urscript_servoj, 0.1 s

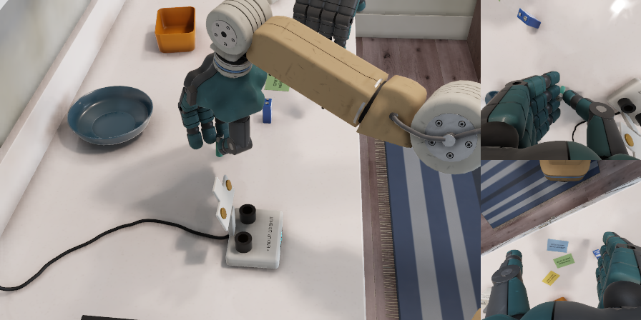R joints 73 -1 43 12 -110 -68, 677 -36 1086, 0 0 -100, 0 100 0, 156, tips 0 -96 181, 43 93 184, 14 93 184, -14 93 184, -43 93 184. L joints 56 20 50 -157 91 156, 746 287 1004, 24 -8 -97, -86 45 -25, 4, tips 0 18 181, 43 -12 184, 14 -12 184, -14 -12 184, -43 -12 184. Torso joints 610. Camera 270 925 1691, 41 -60 -69, -85 -53 -4
servoj([1.2690, -0.0235, 0.7497, 0.2008, -1.9253, -1.1811]) # right
rq_move(0) # right
set_thumb([0.000, -0.096, 0.181]) # right
set_index([0.043, 0.093, 0.184]) # right
set_middle([0.014, 0.093, 0.184]) # right
set_ring([-0.014, 0.093, 0.184]) # right
set_little([-0.043, 0.093, 0.184]) # right
servoj([0.9781, 0.3568, 0.8694, -2.7348, 1.5853, 2.7241]) # left
rq_move(248) # left
set_thumb([0.000, 0.018, 0.181]) # left
set_index([0.043, -0.012, 0.184]) # left
set_middle([0.014, -0.012, 0.184]) # left
set_ring([-0.014, -0.012, 0.184]) # left
set_little([-0.043, -0.012, 0.184]) # left
set_torso([0.610])

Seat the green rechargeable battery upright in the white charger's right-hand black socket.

servoj([1.2687, -0.0238, 0.7491, 0.1998, -1.9243, -1.1814]) # right
servoj([0.9198, 0.3911, 1.0337, -2.7032, 1.7454, 2.4788]) # left
rq_move(255) # left
set_thumb([0.000, 0.013, 0.179]) # left
set_index([0.043, -0.011, 0.183]) # left
set_middle([0.014, -0.011, 0.183]) # left
set_ring([-0.014, -0.011, 0.183]) # left
set_little([-0.043, -0.011, 0.183]) # left
